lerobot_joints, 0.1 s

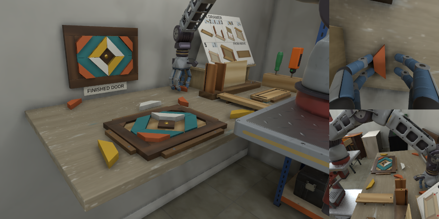R joints 19 67 63 0 50 -119, 922 -233 21, 1 0 -100, -18 98 0, 48, tips 19 -33 147, 18 32 147, -18 32 147, -18 -32 147. Torso joints 492. Camera 158 526 287, 71 -62 -34, -64 -76 4
{"j1.pos": 18.8, "j2.pos": 67.0, "j3.pos": 62.6, "j4.pos": -0.1, "j5.pos": 50.0, "j6.pos": -119.3, "grip.pos": 38, "thumb_x.pos": 18.6, "thumb_y.pos": -32.6, "thumb_z.pos": 146.5, "index_x.pos": 18.4, "index_y.pos": 31.8, "index_z.pos": 146.9, "middle_x.pos": -18.4, "middle_y.pos": 31.8, "middle_z.pos": 147.1, "ring_x.pos": -18.4, "ring_y.pos": -31.6, "ring_z.pos": 147.0, "t1.pos": 492.5}

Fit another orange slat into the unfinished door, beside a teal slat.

{"j1.pos": 18.6, "j2.pos": 66.8, "j3.pos": 63.0, "j4.pos": -0.1, "j5.pos": 49.8, "j6.pos": -119.1, "grip.pos": 35, "thumb_x.pos": 18.6, "thumb_y.pos": -31.6, "thumb_z.pos": 146.5, "index_x.pos": 18.4, "index_y.pos": 30.8, "index_z.pos": 146.9, "middle_x.pos": -18.4, "middle_y.pos": 30.8, "middle_z.pos": 147.1, "ring_x.pos": -18.4, "ring_y.pos": -30.6, "ring_z.pos": 147.0, "t1.pos": 492.5}
